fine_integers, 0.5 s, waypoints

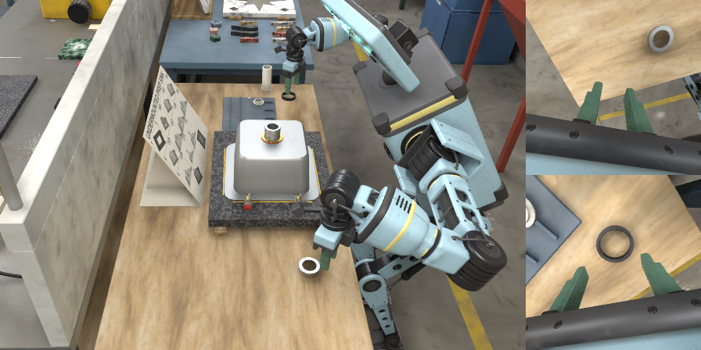R 362 -546 60, 0 0 -100, -50 -86 0, 74. L 371 486 190, 0 0 -100, -53 -85 0, 31. Base. Camera 580 1259 1076, -5 -77 -63, -100 4 3
36164,-54576,6028,-30323,8208,-1,7373,37095,48551,19033,30204,-8612,65,3099,0,0,0

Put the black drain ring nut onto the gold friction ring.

36001,-55544,5632,-30371,8195,-33,7373,37098,48561,19027,30206,-8612,58,3099,12,-10,-1
